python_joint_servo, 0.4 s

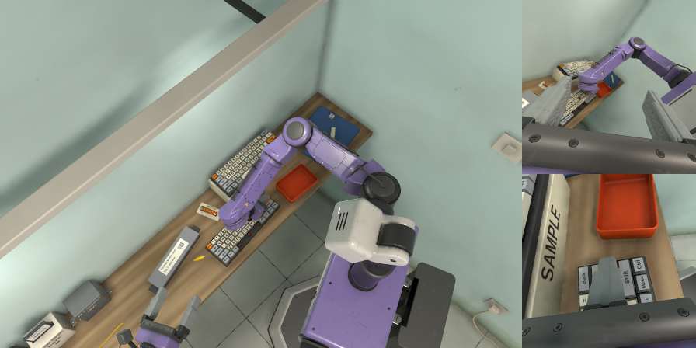R joints 87 28 60 98 29 137 127, 407 -242 47, -20 -71 -67, -96 28 0, 0. L joints 142 88 41 116 152 70 -77, 430 208 384, 7 -99 -14, -90 -12 41, 94. Torso joints 823. Base. Camera 157 264 1376, 20 -40 -89, -91 -41 -3
right.servo_j([1.516, 0.488, 1.052, 1.703, 0.511, 2.390, 2.218])
right.gripper.move(0.000)
left.servo_j([2.479, 1.543, 0.723, 2.017, 2.660, 1.228, -1.349])
left.gripper.move(0.094)
torso.move(0.823)
base.move(0.000, 0.000, 0.000)

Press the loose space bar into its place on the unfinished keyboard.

right.servo_j([1.695, 0.764, 0.967, 1.958, 0.455, 2.328, 2.114])
right.gripper.move(0.014)
left.servo_j([2.478, 1.536, 0.723, 2.015, 2.666, 1.225, -1.351])
